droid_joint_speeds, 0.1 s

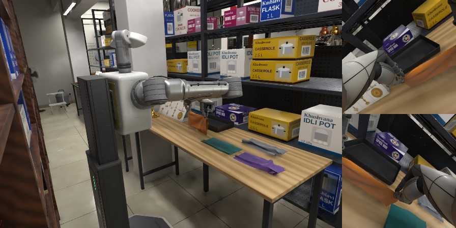R joints 83 31 -89 112 43 -83 105, 622 45 154, 2 0 -100, 100 -1 2, 0, tips 17 40 134, 18 55 135, 7 49 68, -11 47 60. L joints 63 71 -78 126 38 -65 83, 625 254 154, 2 0 -100, -100 0 -2, 0, tips 17 -44 135, 24 -57 137, 7 -48 68, -11 -46 60. Torso joints 728. Base. Camera -341 -1040 597, 51 81 -28, 84 -54 -6

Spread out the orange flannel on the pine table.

[-0.03, -0.01, -0.04, -0.08, -0.15, 0.05, -0.01, 1.00, 0.000, 0.000, 0.000, 0.000, 0.000, 0.000, 0.000, 0.000, 0.000, 0.000, 0.000, 0.000, 0.03, -0.07, 0.01, -0.14, 0.05, 0.04, -0.07, 1.00, 0.000, 0.000, 0.000, 0.000, 0.000, 0.000, 0.000, 0.000, 0.000, 0.000, 0.000, 0.000, 0.000, 0.000, 0.000, 0.00]
